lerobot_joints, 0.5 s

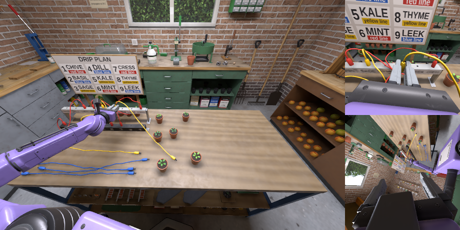R joints 152 83 94 89 98 131 -97, 310 -367 561, 37 78 -51, -89 14 -44, 94. L joints 102 100 67 118 -2 36 66, 569 497 178, 95 20 -26, 17 -98 -12, 13. Torso joints 707. Base. Head 15 42. Camera 130 22 610, 72 19 -67, 26 -97 0
{"right_j1.pos": 152.3, "right_j2.pos": 83.3, "right_j3.pos": 94.0, "right_j4.pos": 88.7, "right_j5.pos": 98.0, "right_j6.pos": 130.7, "right_j7.pos": -97.1, "right_grip.pos": 100, "left_j1.pos": 101.6, "left_j2.pos": 99.6, "left_j3.pos": 67.4, "left_j4.pos": 117.9, "left_j5.pos": -2.1, "left_j6.pos": 36.1, "left_j7.pos": 65.8, "left_grip.pos": 14, "t1.pos": 706.9, "forward.pos": 0.0, "left.pos": 0.0, "turn_left.pos": 0.0, "pan.pos": 15.1, "tilt.pos": 42.1}

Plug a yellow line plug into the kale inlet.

{"right_j1.pos": 152.4, "right_j2.pos": 83.3, "right_j3.pos": 94.0, "right_j4.pos": 88.8, "right_j5.pos": 98.0, "right_j6.pos": 130.7, "right_j7.pos": -97.1, "right_grip.pos": 100, "left_j1.pos": 102.8, "left_j2.pos": 87.2, "left_j3.pos": 61.3, "left_j4.pos": 105.1, "left_j5.pos": -10.2, "left_j6.pos": 35.5, "left_j7.pos": 87.0, "left_grip.pos": 0, "t1.pos": 707.0, "forward.pos": 0.0, "left.pos": 0.0, "turn_left.pos": 0.0, "pan.pos": 15.1, "tilt.pos": 42.1}
